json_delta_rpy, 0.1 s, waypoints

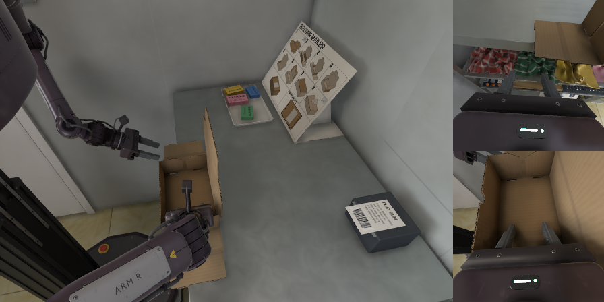R 379 -47 818, 0 72 -70, 100 0 0, 56. L 275 255 775, 83 0 -56, 1 -100 0, 55. Base. Camera 417 -467 1456, 12 70 -71, 98 -19 -2

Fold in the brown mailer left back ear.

{"right": {"position": {"x": -3.6, "y": -0.5, "z": -10.3}, "rotation": {"roll": 0.7, "pitch": 0.2, "yaw": -0.3}}, "left": {"position": {"x": 21.4, "y": -0.3, "z": 1.5}}, "base": {"forward": -0.5, "left": -0.2, "turn_left": 0.0}}
